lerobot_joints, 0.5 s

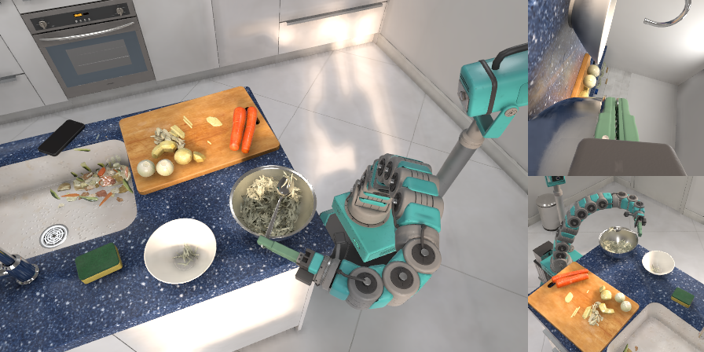R joints -53 10 -3 16 -83 35 -5, 585 233 970, 67 -75 0, 14 12 98, 1. Torso joints 210. Camera 711 583 1695, -21 -57 -79, -94 35 0
{"j1.pos": -53.4, "j2.pos": 9.8, "j3.pos": -3.5, "j4.pos": 16.4, "j5.pos": -82.6, "j6.pos": 34.8, "j7.pos": -5.3, "grip.pos": 2, "t1.pos": 209.8}

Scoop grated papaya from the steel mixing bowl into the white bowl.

{"j1.pos": -53.4, "j2.pos": 9.7, "j3.pos": -3.4, "j4.pos": 16.4, "j5.pos": -82.7, "j6.pos": 34.8, "j7.pos": -5.4, "grip.pos": 0, "t1.pos": 209.8}
